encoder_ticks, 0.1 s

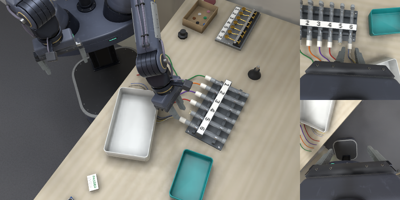R joints -14 19 12 94 -22 78 32, 427 -127 215, 0 0 -100, 0 -100 0, 110. L joints -22 52 -18 69 -32 50 66, 656 167 82, 34 26 -90, 62 -79 0, 30. Torso joints 445. Camera 1018 -17 899, -47 12 -87, 35 94 -6
1894,2261,2182,3116,1793,2932,2409,110,1792,2644,1844,2838,1685,2618,2801,30,445

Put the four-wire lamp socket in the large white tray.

1894,2261,2182,3115,1793,2932,2409,110,1807,2673,1840,2836,1683,2587,2807,30,445
